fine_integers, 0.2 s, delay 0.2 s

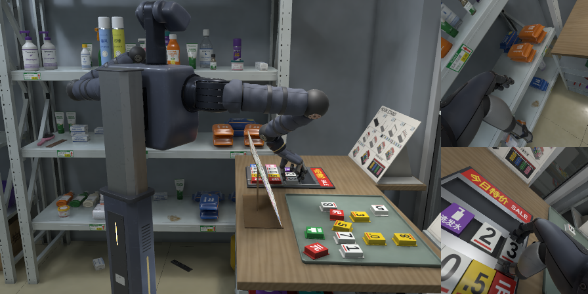R 481 -320 32, 2 1 -100, 55 -84 0, 42, tips 15 18 124, 23 75 125, 7 75 125, -10 43 56, -22 42 51. L 384 325 329, 0 0 -100, -100 0 0, 96, tips 15 12 123, 21 -106 124, 4 -106 125, -12 -107 122, -28 -104 102. Base. Camera -928 -968 571, 79 56 -26, 58 -81 0
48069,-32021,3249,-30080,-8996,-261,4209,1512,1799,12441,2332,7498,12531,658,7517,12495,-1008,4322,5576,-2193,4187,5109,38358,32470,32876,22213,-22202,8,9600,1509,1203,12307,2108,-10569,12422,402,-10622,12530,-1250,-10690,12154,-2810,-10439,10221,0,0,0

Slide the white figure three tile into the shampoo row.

51616,-29744,3251,-30050,-9013,-218,2757,1788,4724,11641,2268,6001,12152,579,6129,12056,-1020,4351,5556,-2138,4143,5140,38389,32468,32876,22214,-22201,7,9600,1509,1203,12307,2108,-10568,12423,402,-10621,12530,-1250,-10690,12154,-2809,-10438,10221,-4,0,-2
